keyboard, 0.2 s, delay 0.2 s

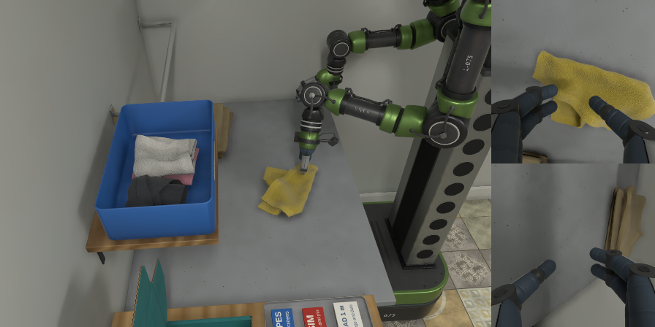R 192 878 1262, -66 74 -9, -74 -67 -10, 43, tips 0 -31 146, 12 29 147, -12 30 147. L 156 899 953, -3 99 16, -20 15 -97, 39, tips 0 29 146, 12 -27 147, -12 -27 147. Base. Camera 1001, -2 68 73, 100 3 0

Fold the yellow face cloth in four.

R> x1 L> d5 f14 w24 k3 e4 j1
